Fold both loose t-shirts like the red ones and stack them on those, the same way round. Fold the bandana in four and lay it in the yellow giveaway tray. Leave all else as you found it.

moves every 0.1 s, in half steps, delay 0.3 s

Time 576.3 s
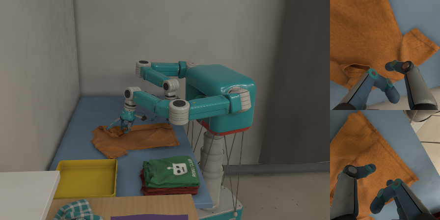C522 R516676630500600500520500402031t500469623i483500579m500513623r402500606e475616689 L457676597480598497546507411033t500509620i483500579m500464623r402500606e525628554

Lt500502500m500505500 B500500500
L503496501t500512500m500510500
hold
R499498503 L498498505t500509500
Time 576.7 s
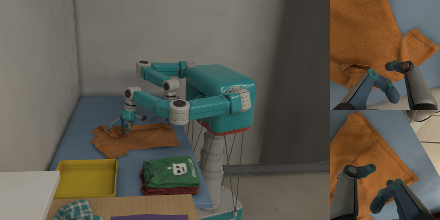C522 R516676630500600500520500402031t500469623i483500579m500513623r402500606e475616689 L457676597480598497546507411033t500510620i483500579m500464623r402500606e526628554

hold
R503496503
Lt500503501
R501498497 L501498497t500505503
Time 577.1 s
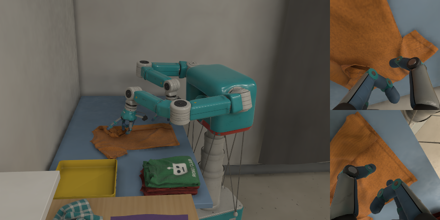C522 R516676630500600500520500402031t500469623i483500579m500513623r402500606e475616690 L457676598480598497546507411035t500521620i483500579m500473623r402500606e525628555

R499498498
hold
hold
hold
